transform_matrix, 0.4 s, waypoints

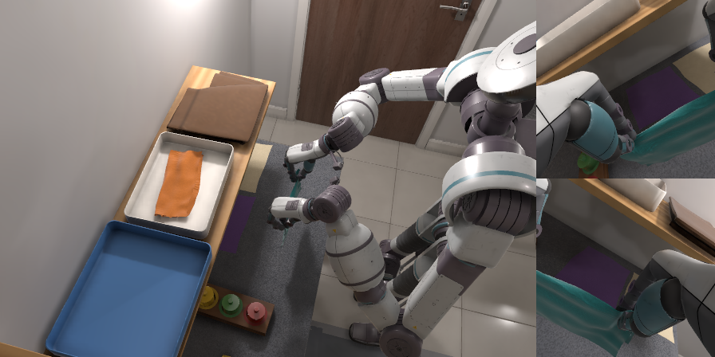R 490 -21 249, 4 6 -100, 100 -1 4, 0, tips 19 48 154, 30 64 155, 5 63 155. L 493 165 251, 5 -6 -100, -100 0 -5, 0, tips 20 -48 153, 29 -58 153, 6 -61 153. Base. Camera 420 898 1522, 10 -57 -82, -97 -23 4
right matrix: 0.004 0.999 0.042 0.490 0.998 -0.006 0.062 -0.021 0.063 0.042 -0.997 0.249; gripper: 0.000; thumb: 0.019 0.048 0.154; index: 0.030 0.064 0.155; middle: 0.005 0.063 0.155
left matrix: -0.002 -0.999 0.047 0.493 -0.998 -0.001 -0.061 0.165 0.061 -0.047 -0.997 0.251; gripper: 0.000; thumb: 0.020 -0.048 0.153; index: 0.029 -0.058 0.153; middle: 0.006 -0.061 0.153
base: 0.000 0.000 0.000

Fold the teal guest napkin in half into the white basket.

right matrix: 0.007 1.000 -0.014 0.458 0.998 -0.006 0.058 -0.039 0.058 -0.015 -0.998 0.204; thumb: 0.025 0.083 0.140; index: 0.028 0.041 0.145; middle: 0.007 0.052 0.149
left matrix: 0.002 -1.000 -0.010 0.461 -0.998 -0.001 -0.063 0.147 0.063 0.010 -0.998 0.205; thumb: 0.025 -0.076 0.141; index: 0.029 -0.041 0.145; middle: 0.007 -0.054 0.149
